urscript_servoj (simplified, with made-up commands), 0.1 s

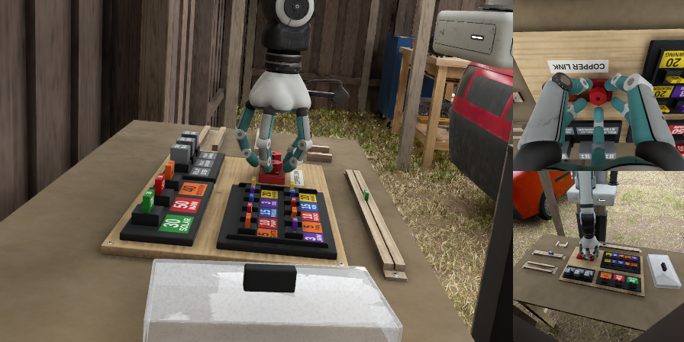R joints -15 39 123 -1 18 -17, 463 110 907, 0 0 -100, 84 54 0, 43, tips 0 -29 146, 27 -8 146, 17 24 145, -18 25 146, -29 -7 146. Torso joints 814. Base. Camera 518 1090 1153, -3 -96 -26, -100 0 8
servoj([-0.2669, 0.6808, 2.1416, -0.0088, 0.3192, -0.2944])
rq_move(185)
set_thumb([0.000, -0.029, 0.146])
set_index([0.027, -0.008, 0.146])
set_middle([0.017, 0.024, 0.145])
set_ring([-0.018, 0.025, 0.146])
set_little([-0.029, -0.007, 0.146])
set_torso([0.814])
set_base([0.000, 0.000, 0.0000])

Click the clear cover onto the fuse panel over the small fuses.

rq_move(186)
set_index([0.028, -0.009, 0.146])
set_middle([0.017, 0.024, 0.146])
set_ring([-0.017, 0.023, 0.146])
set_little([-0.028, -0.008, 0.147])
